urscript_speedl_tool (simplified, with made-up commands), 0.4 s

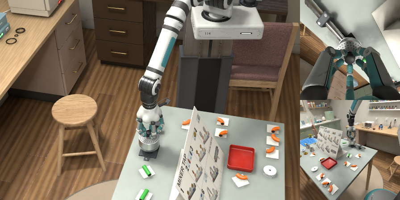R -8 1297 1326, -1 100 0, -29 -1 -96, 34, tips 0 -25 147, 24 -8 147, 15 20 146, -15 20 147, -24 -8 147. Base. Camera 1419, 0 65 76, 100 0 0

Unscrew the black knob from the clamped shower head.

speedl(in_tool([0.000, 0.002, 0.000, 0.00, 0.00, 1.91]), a=5)
rq_move(201)
set_thumb([0.000, 0.000, 0.000])
set_index([0.000, 0.000, 0.000])
set_middle([0.000, 0.000, 0.000])
set_ring([0.000, 0.000, 0.000])
set_little([0.000, 0.000, 0.000])
set_base([0.000, 0.000, 0.000])
